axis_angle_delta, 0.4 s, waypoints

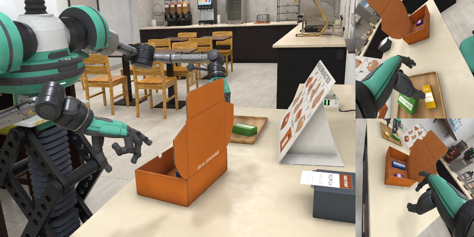R 448 -242 153, 9 15 -98, 57 80 17, 73, tips 15 17 124, 25 132 108, 6 77 126, -10 40 66, -22 39 59. L 458 375 98, 1 0 -100, -40 92 -1, 86, tips 15 4 125, 24 -97 125, 7 -97 126, -10 -40 66, -22 -40 59. Base. Camera 943 -921 495, -43 86 -28, 90 43 -5

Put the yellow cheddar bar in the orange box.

right position: 0.0 0.0 0.0; gripper: 7.3; thumb: 0.0 0.0 0.0; index: 0.0 0.0 0.0; middle: 0.0 0.0 0.0; ring: 0.0 0.0 0.0; little: 0.0 0.0 -0.1
left position: -0.5 5.3 -0.2; rotation: 0.06 0.03 -1.00 7.7; thumb: 0.0 0.0 0.0; index: 0.0 0.0 0.0; middle: 0.0 0.0 0.0; ring: 0.0 0.0 -0.1; little: 0.1 0.0 -0.1
base: 0.0 0.0 0.0
